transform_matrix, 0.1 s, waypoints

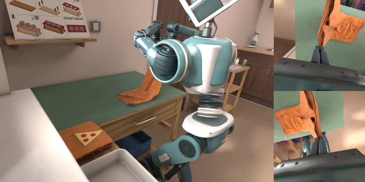R 335 -133 252, -1 0 -100, -1 -100 0, 4. L 479 -137 251, -1 1 -100, 3 100 1, 5. Base. Camera -417 781 516, 69 -60 -39, -63 -77 7
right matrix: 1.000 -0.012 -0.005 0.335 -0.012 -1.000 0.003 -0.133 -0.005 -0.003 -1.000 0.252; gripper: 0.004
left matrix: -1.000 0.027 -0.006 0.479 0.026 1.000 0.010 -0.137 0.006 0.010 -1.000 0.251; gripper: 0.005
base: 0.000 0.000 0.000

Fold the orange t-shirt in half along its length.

right matrix: 1.000 -0.020 -0.006 0.335 -0.020 -1.000 0.001 -0.133 -0.006 -0.001 -1.000 0.231; gripper: 0.000
left matrix: -1.000 0.026 -0.006 0.479 0.026 1.000 0.010 -0.136 0.006 0.010 -1.000 0.229; gripper: 0.006
